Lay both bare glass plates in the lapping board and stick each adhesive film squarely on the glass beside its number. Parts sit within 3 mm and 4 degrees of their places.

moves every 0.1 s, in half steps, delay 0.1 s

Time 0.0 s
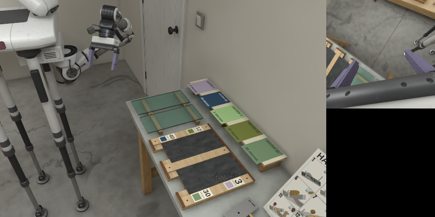C537 R436640510484584448409507540110e448644614

hold
R500494500
R500482500e500482500
R500464500e500464500
R500450500e500452500
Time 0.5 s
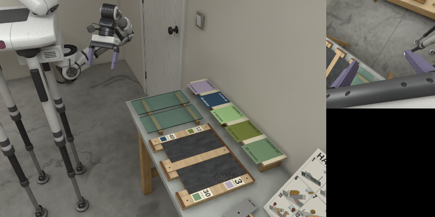C537 R436637510484584448409507540110e448642614

R500444500e500448498
R500448500e500450498
R500454500e500454500
R500464500e500460502
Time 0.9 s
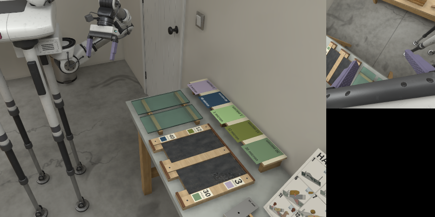C537 R436626510484584448409507540110e448632613

R500478500e501472504
hold
hold
hold
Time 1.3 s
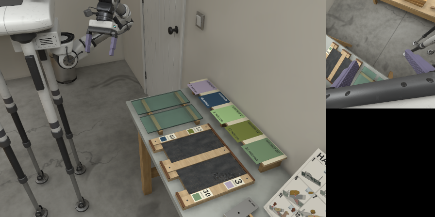C537 R436623510484584448409507540110e448626614

hold
hold
R500500500 B500499500
B499497500
B498494501
